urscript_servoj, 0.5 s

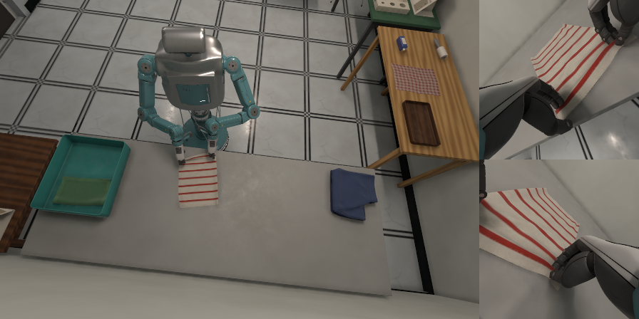R joints 36 17 -46 104 5 -86 47, 507 -90 816, -1 0 -100, 100 0 -1, 1, tips 16 39 123, 21 55 124, 4 55 125. L joints 46 28 -62 112 19 -91 65, 458 96 819, -11 0 -99, -99 -1 11, 35, tips 15 -22 124, 21 -72 126, 4 -72 125. Torso joints 291. Base. Camera 1087 160 2195, -38 8 -92, 6 100 6
servoj([0.6241, 0.2918, -0.8013, 1.8168, 0.0886, -1.4977, 0.8285]) # right
rq_move(253) # right
set_thumb([0.016, 0.039, 0.123]) # right
set_index([0.021, 0.055, 0.124]) # right
set_middle([0.004, 0.055, 0.125]) # right
servoj([0.8095, 0.4814, -1.0893, 1.9575, 0.3390, -1.5912, 1.1355]) # left
rq_move(161) # left
set_thumb([0.015, -0.022, 0.124]) # left
set_index([0.021, -0.072, 0.126]) # left
set_middle([0.004, -0.072, 0.125]) # left
set_torso([0.291])
set_base([0.000, 0.000, 0.0000])

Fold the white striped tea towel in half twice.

servoj([0.5761, 0.3116, -0.8115, 1.8956, 0.0645, -1.5328, 0.8489]) # right
rq_move(254) # right
set_thumb([0.018, 0.053, 0.118]) # right
set_index([0.020, 0.046, 0.121]) # right
set_middle([0.004, 0.051, 0.122]) # right
servoj([0.7756, 0.4969, -1.1010, 2.0288, 0.3137, -1.6300, 1.1646]) # left
